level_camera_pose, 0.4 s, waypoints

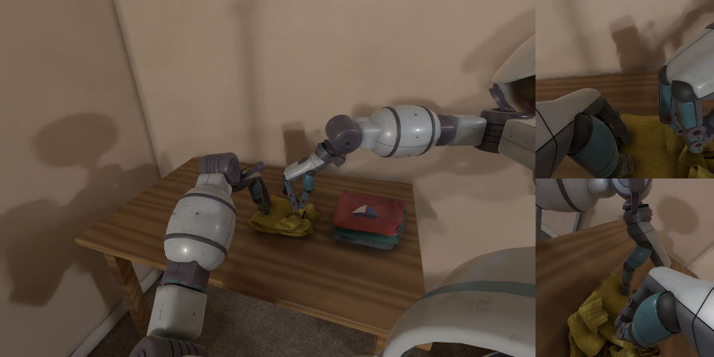R 69 483 720, -1 100 -3, -96 -1 27, 0, tips 21 52 154, 30 63 155, 6 60 154. L -36 510 753, 37 93 -1, -1 -1 -100, 18, tips 21 -39 153, 30 -77 155, 5 -77 155. Base. Camera 551, -3 48 88, 100 5 0
R517621430499600497404499527000t500500500i500500500m500500500 L491627438537593499499499400018t500500500i500500500m500500500 B500500500

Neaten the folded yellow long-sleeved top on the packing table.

R519621429t502516494i499487495m500497498 L491628438537593499499499400019t500501500m501499500
